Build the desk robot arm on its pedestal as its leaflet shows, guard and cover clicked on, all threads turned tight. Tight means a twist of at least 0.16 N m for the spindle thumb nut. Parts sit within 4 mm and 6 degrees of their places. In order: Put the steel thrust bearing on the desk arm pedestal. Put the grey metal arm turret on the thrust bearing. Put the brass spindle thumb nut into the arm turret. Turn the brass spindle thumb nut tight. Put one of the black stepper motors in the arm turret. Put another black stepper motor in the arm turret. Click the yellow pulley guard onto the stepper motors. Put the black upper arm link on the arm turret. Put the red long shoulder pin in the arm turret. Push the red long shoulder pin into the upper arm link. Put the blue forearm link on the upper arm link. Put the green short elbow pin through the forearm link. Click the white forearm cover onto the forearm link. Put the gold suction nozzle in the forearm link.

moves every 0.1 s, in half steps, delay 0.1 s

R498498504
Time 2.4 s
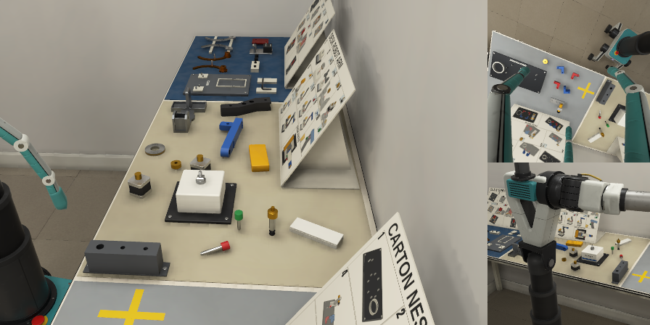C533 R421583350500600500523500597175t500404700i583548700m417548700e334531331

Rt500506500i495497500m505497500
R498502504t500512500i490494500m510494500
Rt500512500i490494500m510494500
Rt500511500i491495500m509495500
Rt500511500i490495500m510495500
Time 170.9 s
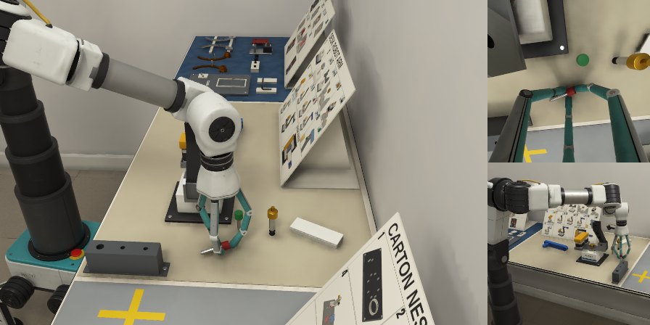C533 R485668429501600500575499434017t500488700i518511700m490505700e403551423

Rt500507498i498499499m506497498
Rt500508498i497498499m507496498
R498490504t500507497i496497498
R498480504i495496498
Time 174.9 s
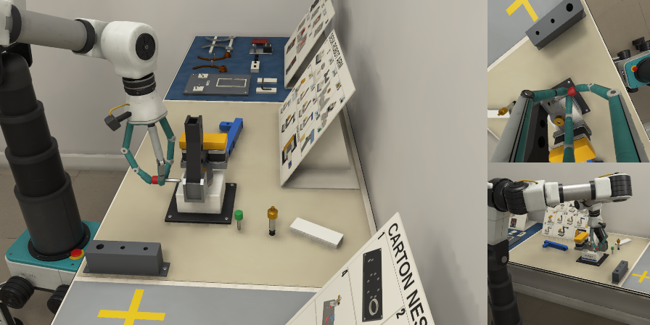C533 R453643454507600498460505591015t500491699i519511700m492506700e380534405

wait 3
R501498503499500497500
R505498503498500495500
R510498502
R512498503500502496500
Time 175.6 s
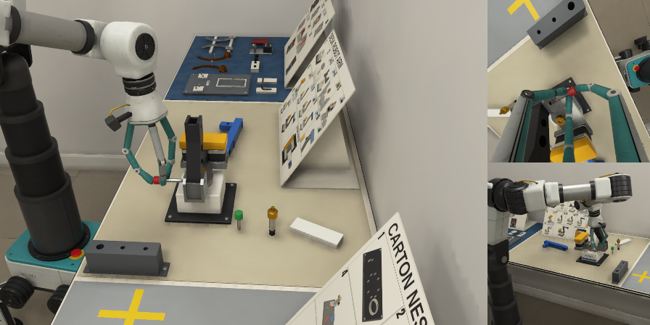C533 R454643454509600497460506591015t500491699i519511700m492506700e380534405

R513498502500502496500
R511498501
hold
hold
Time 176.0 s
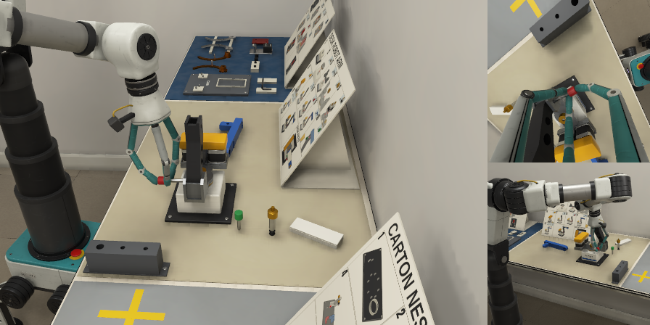C533 R456643454511599497461507592015t500491699i519511700m492506700e380535406

hold
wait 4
R507496503499500497500
R514498502
R519498502500498496500
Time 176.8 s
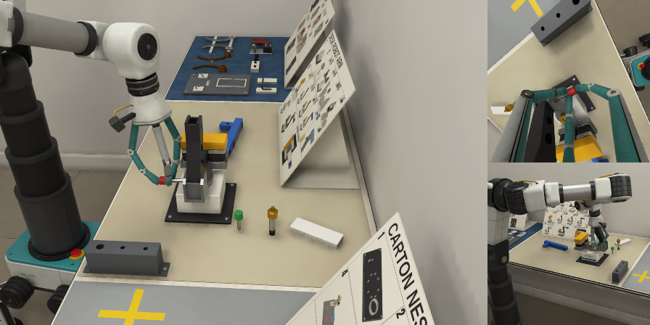C533 R457643454512599497461508592015t500491699i519511700m492506700e381535406

R520498500500498496500
hold
R506496501499500497500
hold
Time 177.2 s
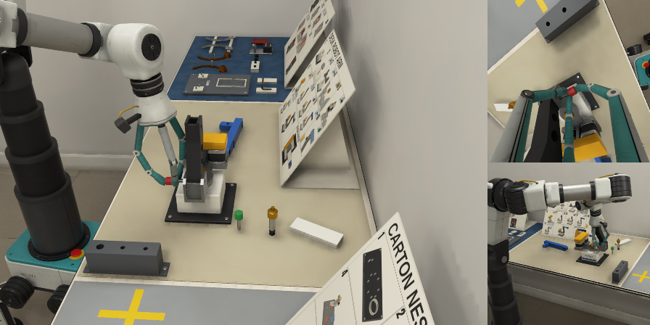C533 R460643453513599497460508591015t500491699i519511700m492506700e382535406

hold
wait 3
Rt500501500i499500500m501499499
Rt500501500i500500501m500500501
Rt500499500i501500500m499500500
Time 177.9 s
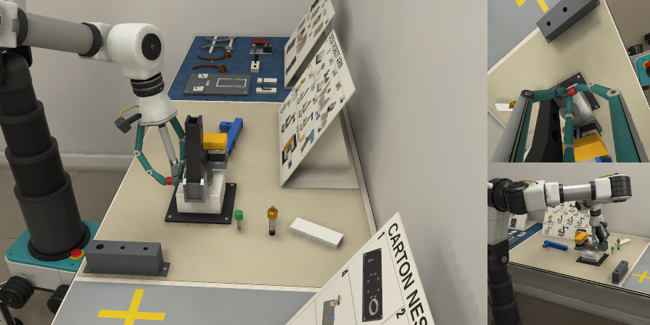C533 R460643453514599497461508591015t500491699i519511700m491506700e382535406

R498498504t500498500i501500500m499500500
Ri502501499m498501499
Rt500497500i502502500m497501500
Rt500492500i504503500m492504500
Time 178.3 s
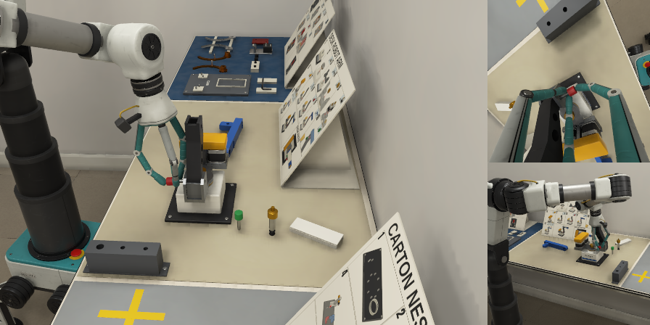C533 R460643453514599497461509592019t500488700i520511700m490507701e382535406

Ri502501500m493503500
Ri500500499m495502499
Ri498498500
Ri497498500m500500499
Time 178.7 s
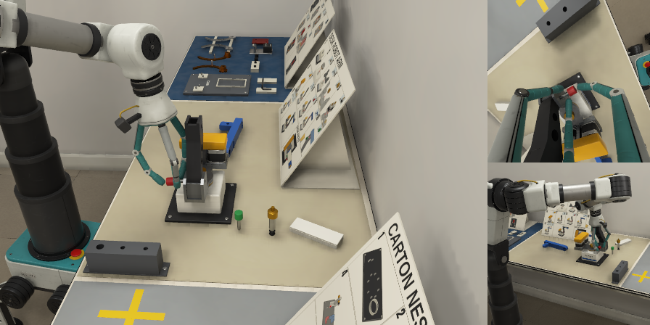C533 R460643453514599497461509592031t500481700i522513699m482510700e382535406

Ri496498500
R490496502i496498500
R474496503
R460496505i498499500
